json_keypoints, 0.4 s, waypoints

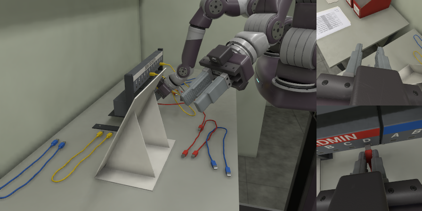R 580 -61 88, 69 -1 -72, 0 -100 1, 14. L 315 527 365, 55 64 -53, 76 -65 0, 29. Base. Camera 263 987 563, 24 -88 -41, -97 -26 -1
{"right": {"points": [497.7, -59.9, 174.8, 580.4, -43.6, 87.8, 580.4, -77.5, 88.1]}, "left": {"points": [248.3, 449.6, 428.4, 333.1, 510.8, 364.8, 296.2, 542.7, 365.0]}, "base": [0.0, 0.0, 0.000]}

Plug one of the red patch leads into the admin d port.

{"right": {"points": [499.8, -59.2, 173.0, 584.8, -50.2, 88.2, 584.7, -70.2, 88.3]}, "left": {"points": [252.6, 449.2, 427.6, 337.1, 510.6, 363.7, 300.2, 542.5, 364.1]}, "base": [0.1, 0.0, 0.000]}
